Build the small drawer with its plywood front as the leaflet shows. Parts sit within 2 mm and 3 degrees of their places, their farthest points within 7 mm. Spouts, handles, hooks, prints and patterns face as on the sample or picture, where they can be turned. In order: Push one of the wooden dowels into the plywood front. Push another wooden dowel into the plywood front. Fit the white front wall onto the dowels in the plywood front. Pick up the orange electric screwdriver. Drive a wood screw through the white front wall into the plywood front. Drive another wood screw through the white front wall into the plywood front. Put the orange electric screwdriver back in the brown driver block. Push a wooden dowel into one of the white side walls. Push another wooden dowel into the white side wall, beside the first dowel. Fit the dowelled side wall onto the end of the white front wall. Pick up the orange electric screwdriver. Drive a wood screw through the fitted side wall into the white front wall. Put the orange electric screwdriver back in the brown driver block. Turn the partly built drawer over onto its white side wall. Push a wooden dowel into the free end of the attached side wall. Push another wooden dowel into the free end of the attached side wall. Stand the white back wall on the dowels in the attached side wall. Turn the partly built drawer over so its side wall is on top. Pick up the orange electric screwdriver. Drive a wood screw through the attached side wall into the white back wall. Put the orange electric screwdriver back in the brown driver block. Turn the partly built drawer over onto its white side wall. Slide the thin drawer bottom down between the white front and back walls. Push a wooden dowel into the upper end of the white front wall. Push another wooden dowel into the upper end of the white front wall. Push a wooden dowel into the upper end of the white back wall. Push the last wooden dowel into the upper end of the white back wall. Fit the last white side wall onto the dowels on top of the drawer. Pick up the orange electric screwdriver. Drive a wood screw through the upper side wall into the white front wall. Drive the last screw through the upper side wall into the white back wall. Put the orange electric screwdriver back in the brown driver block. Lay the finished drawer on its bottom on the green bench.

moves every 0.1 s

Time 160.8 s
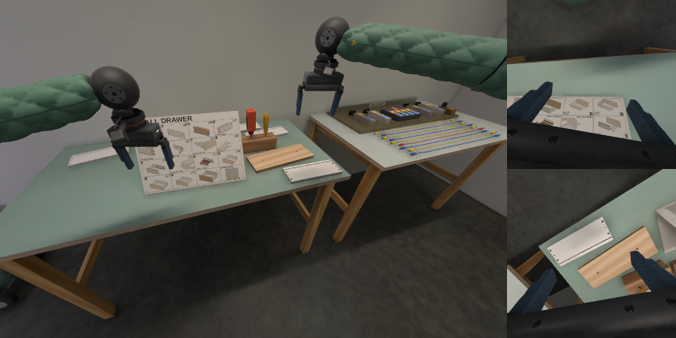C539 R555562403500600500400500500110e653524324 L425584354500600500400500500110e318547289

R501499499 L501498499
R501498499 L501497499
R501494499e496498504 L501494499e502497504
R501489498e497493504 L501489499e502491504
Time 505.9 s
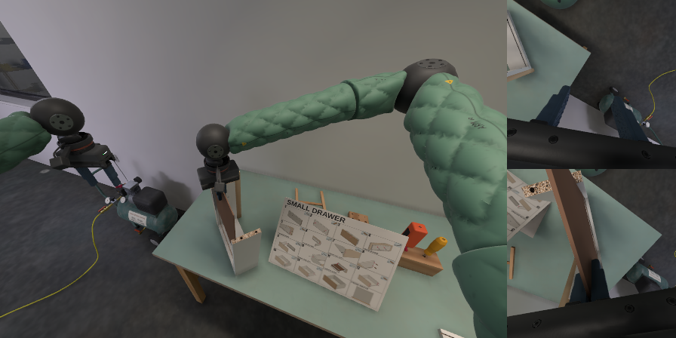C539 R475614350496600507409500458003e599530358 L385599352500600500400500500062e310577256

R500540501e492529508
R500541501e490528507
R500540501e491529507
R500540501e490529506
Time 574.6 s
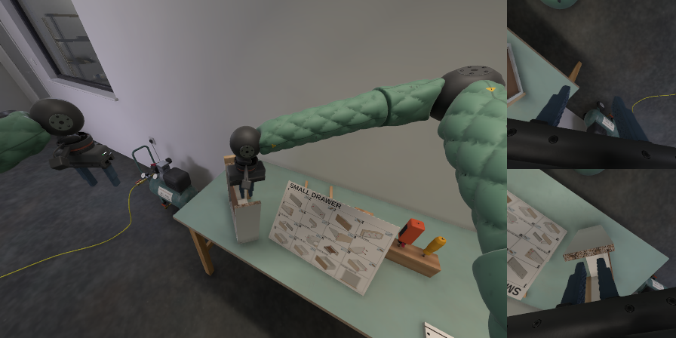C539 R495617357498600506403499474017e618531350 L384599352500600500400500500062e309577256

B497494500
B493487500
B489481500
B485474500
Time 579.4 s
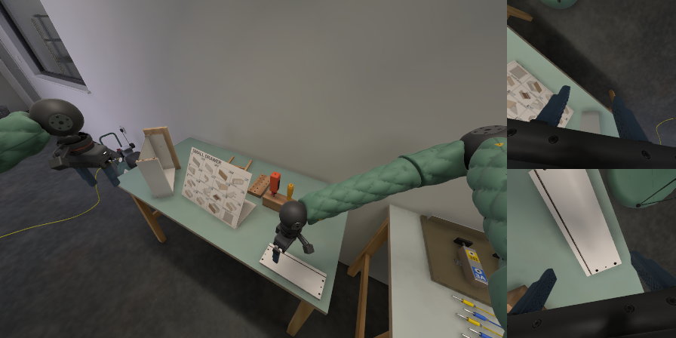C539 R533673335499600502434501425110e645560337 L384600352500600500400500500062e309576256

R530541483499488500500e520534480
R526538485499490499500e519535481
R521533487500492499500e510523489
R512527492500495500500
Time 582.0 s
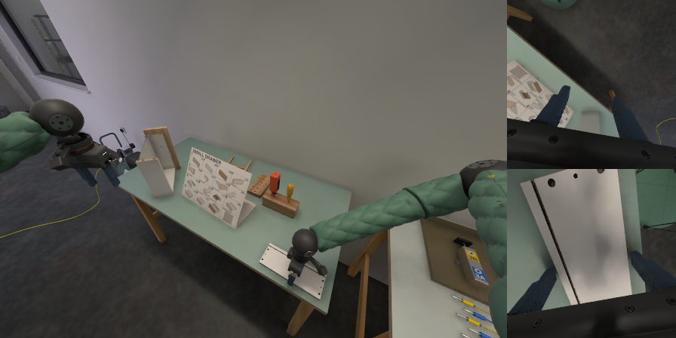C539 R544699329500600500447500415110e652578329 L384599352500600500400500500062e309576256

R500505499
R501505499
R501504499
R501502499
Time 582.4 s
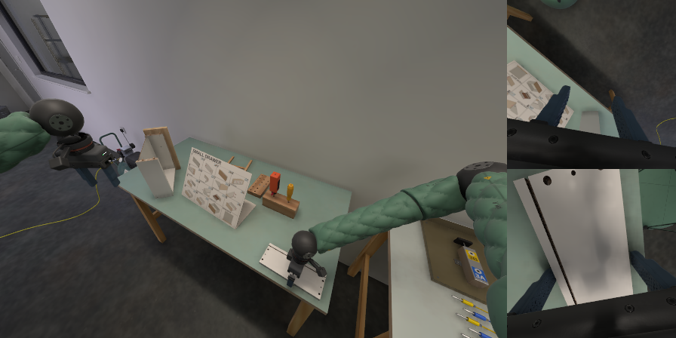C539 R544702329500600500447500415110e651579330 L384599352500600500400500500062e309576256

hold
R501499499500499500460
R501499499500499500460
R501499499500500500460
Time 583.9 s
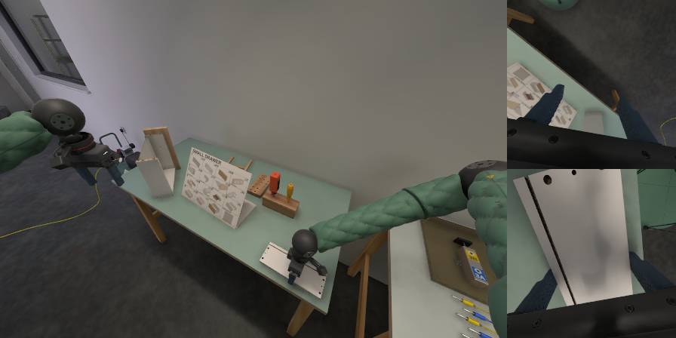C539 R544699329500600500448500415100e651577330 L385599353502600500400502504089e309578258

R499472501 L520499511501513492521
R497472505500503503500 L524499513502515491500
R494473509500507507500e509486493 L525499515502516490500
R491473515499510511500 L525499515503516490500
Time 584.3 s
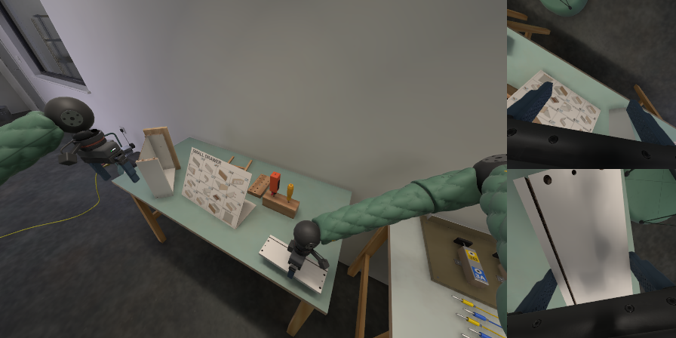C539 R543688331496600500444498417100e655571327 L394600359515599500404514525110e313586265

R488471519499512513500 L525499514503516490500
R487469521498513513500 L525499514504516490500
R486468522498513514500 L525499515505516490500
R485468522497513514500 L524499515505515490500
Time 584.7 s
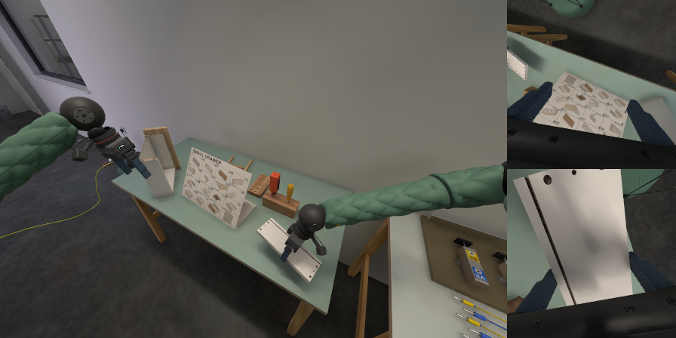C539 R537676340477597500431484429100e661568321 L404600366529596500416526548110e317594273

R485468521496513514500 L525499515506515490500
R486468521496512514500e506494493 L525498514507515491500
R486468522496512514500e506494494 L525498514507515490500
R487468522495512514500e504496495 L525498515507515490500
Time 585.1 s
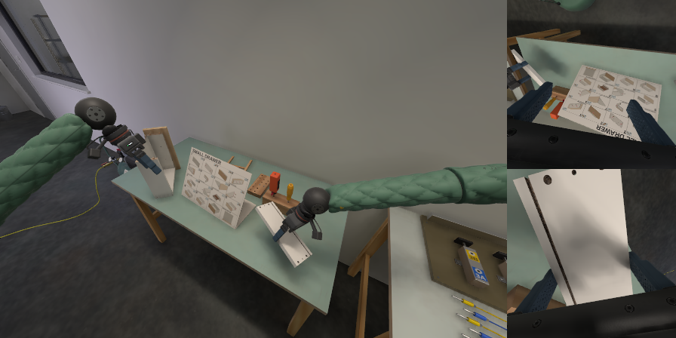C539 R530663349458591500425465444100e665565316 L414600372543590500433532567110e323602280

R486467522494511514500 L524498515508515490500
R486467522493511514500 L524498515509514490500
R486467521493511514500 L525498514509514490500
R487467521493511514500 L524498514510513490500
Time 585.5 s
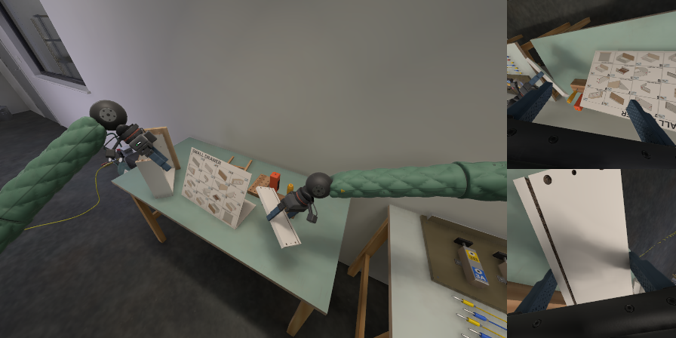C539 R524649359441581499426446461100e667564314 L424600379555583500454531583110e330611286

R487467521492510514500 L524498514510513490500
R487467521491510514500e498506502 L524498514510513490500
R486466521491509514500e496507504 L525498515511512490500
R486466521491509514500e496510504 L524498515512511491500
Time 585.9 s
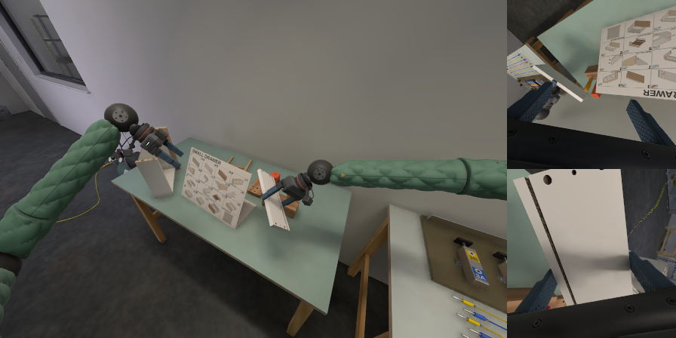C539 R518636369426567499434428480100e667566313 L434600386567574500475523594110e337619292

R487467520490508514500e494514505 L523498514512511491500
R487467521490508514500 L523498514512511490500
R487466522490507514500 L524497515513511490500
R487467520489506514500 L523498514513510490500
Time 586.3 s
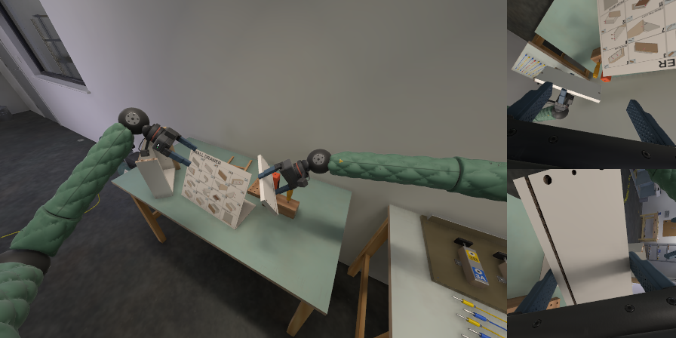C539 R512623378414552499448414499100e666571314 L444600393577564500493508599110e346627298

R487465521488506514500 L524497514513510490500
R487465521488506514500 L523498515514509490500
R487466521489505514500e487519511 L523497515514509490500
R488466521488505514500 L522497514514508490500
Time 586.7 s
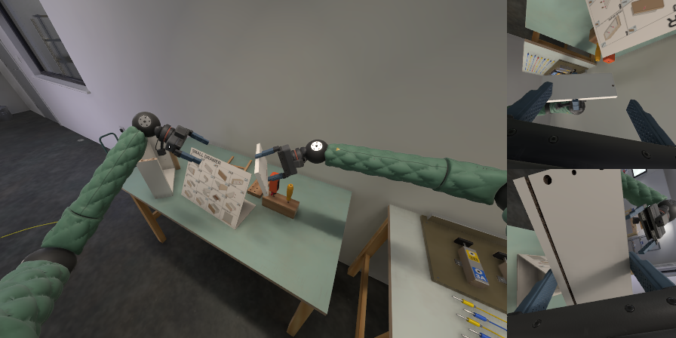C539 R507611386407536499465408517100e663578316 L452599398584554500506490599110e357635302

R487464522488504514500 L523497514515508490500
R488466520488503513500 L522497514515507490500
R488466521488503513500 L522497514515506490500
R488467520488502513500 L522497515515505490500
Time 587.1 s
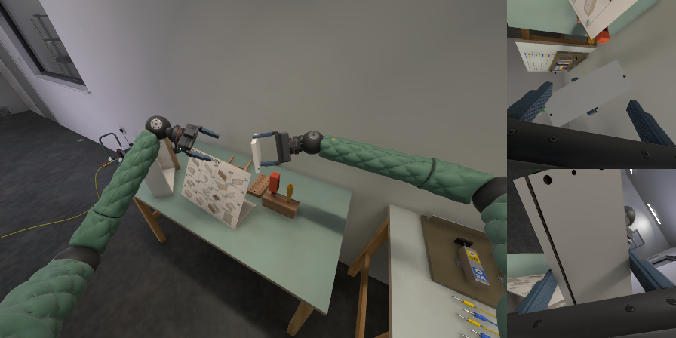C539 R501595397401515499486408537100e657585321 L463598406592539500515465593110e368642306

R490471517489501512500e480520514 L522497515516505490500
R492477512492501509500e483514512 L522497515516505490500
R495484508495501506500e487510509 L522497514516505490500
R497490503497500504500 L522497514516504490500
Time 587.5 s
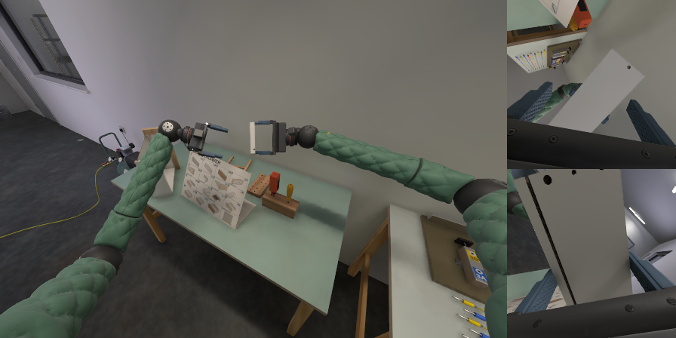C539 R498586402400502500498412548100e652589324 L471598412596527500515446583110e381648310

L523497514517503490500
L522496514517502490500
L521497514516502490500
L520497514515501491500
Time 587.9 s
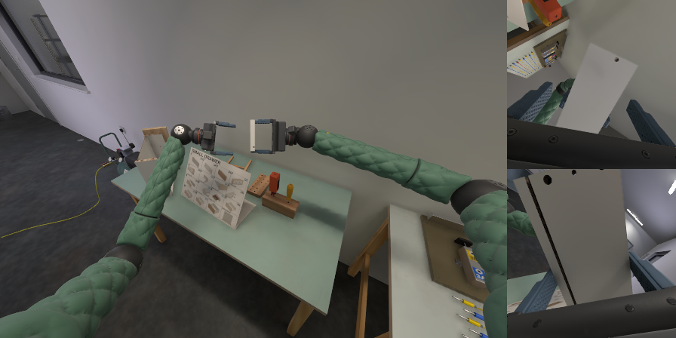C539 R498585403400500499500413550100e651590324 L481597419599511500508424564110e395653313

L517497513514500492500
L512497509511500494500
L508498505507500495500
L503498502
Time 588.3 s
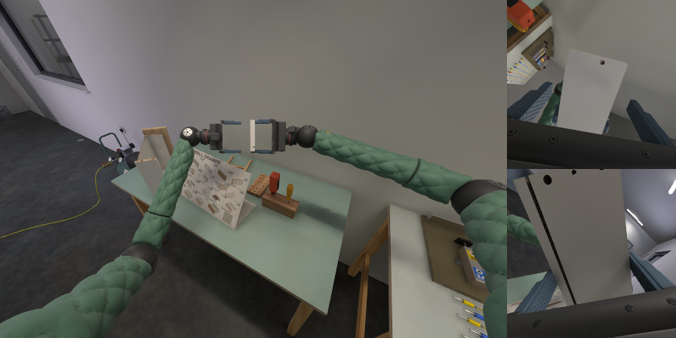C539 R498585403400500499500413550100e651590324 L487597423600501500501414551110e404655315

L500499500501500499500
hold
hold
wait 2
R498498499 L498498498
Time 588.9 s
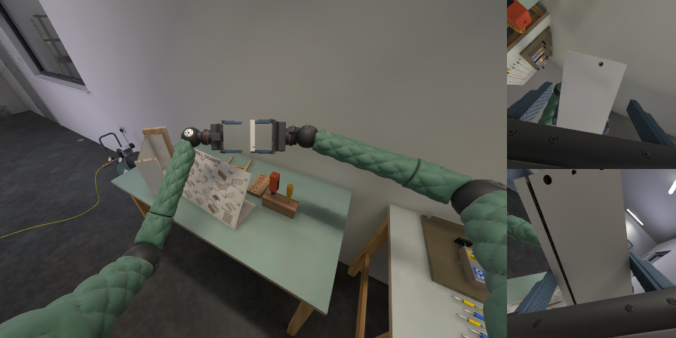C539 R498585403400500499500413550100e651590324 L488597424600500500500413550110e405655315

L497498498
R497498498
hold
hold
hold
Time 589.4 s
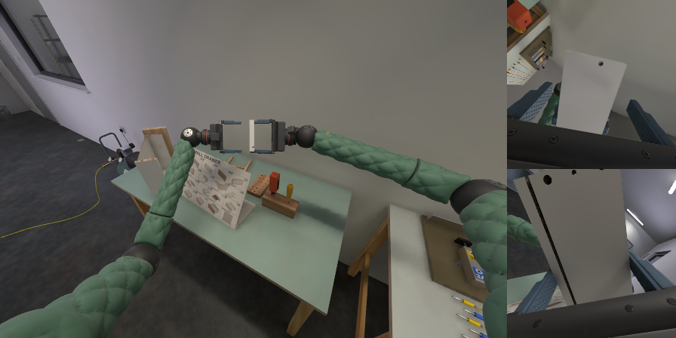C539 R497585403400500499500413550100e651590324 L487597424600500500500413550110e405655315

L506499499
L513500499500500501500
L518500499
L519499499
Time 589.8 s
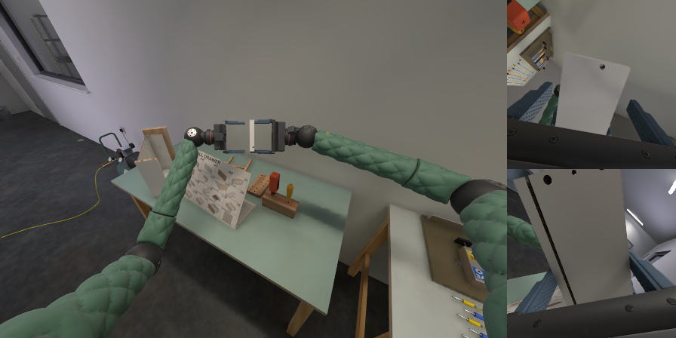C539 R497585403400500499500413550100e651590324 L492597424600501500501413550110e407655316

L518499498
L516499498
L512499499
L509498499
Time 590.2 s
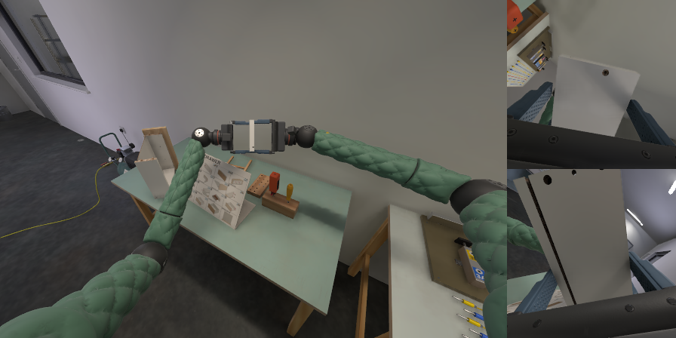C539 R497585403400500499500413550100e651590324 L500597424600501500501413550110e411656317

L504498498
L501498498
hold
L499499499500500500460
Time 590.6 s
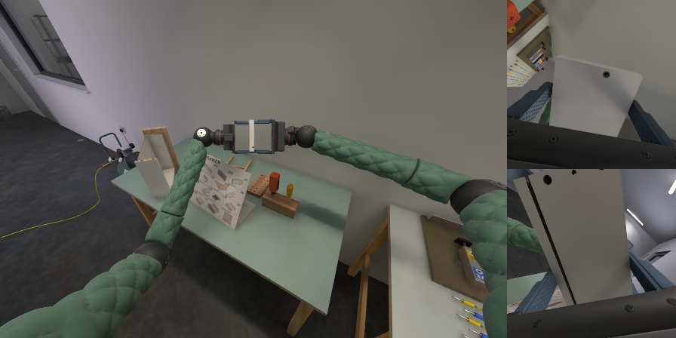C539 R497585403400500499500413550100e651590324 L501597424600501500501413550110e412656317

L499499499500500500460
L499498499500500500460
hold
hold
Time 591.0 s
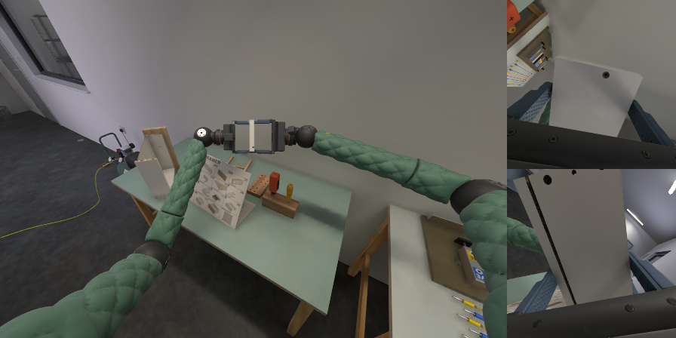C539 R497585403400500499500413550100e651590324 L501597424600501500501414550110e412656317

hold
hold
L498498498500500500460
L498498498500500500490
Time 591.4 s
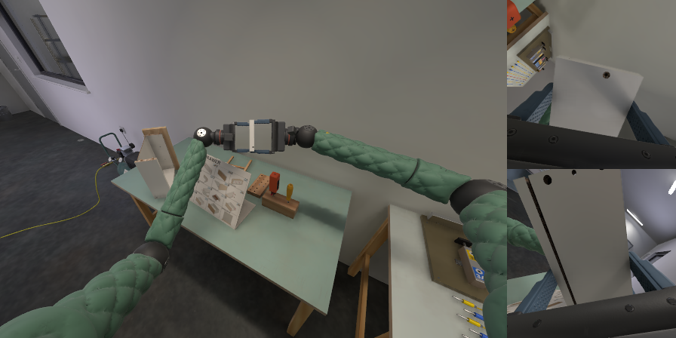C539 R497585403400499499500413550100e651590324 L501597424600501500501414550100e412656317

L498498499500500500490
L499499499500500500490
hold
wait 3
R499498498501500500510
